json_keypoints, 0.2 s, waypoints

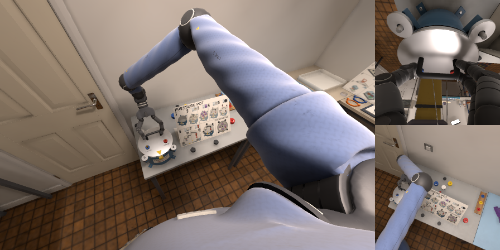R 696 12 179, -55 -6 -83, 9 -100 1, 87, tips 0 -57 177, 15 52 178, -15 53 178. Base. Head -19 50. Camera 133 -28 900, 60 -21 -77, -33 -95 0
{"arm": {"points": [761.4, 19.1, 279.5, 690.8, 65.6, 178.8, 700.4, -41.1, 179.9], "thumb": [0.0, -57.3, 176.6], "index": [15.2, 52.0, 177.5], "middle": [-15.2, 52.7, 178.5]}, "base": [0.0, 0.0, 0.000], "head": [-0.331, 0.878]}

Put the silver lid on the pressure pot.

{"arm": {"points": [762.5, 18.7, 275.8, 691.8, 57.8, 175.7, 700.0, -34.4, 176.7], "thumb": [0.0, -23.9, 171.1], "index": [15.2, 25.7, 174.0], "middle": [-15.2, 23.0, 173.2]}, "base": [0.1, 0.0, 0.000], "head": [-0.330, 0.878]}
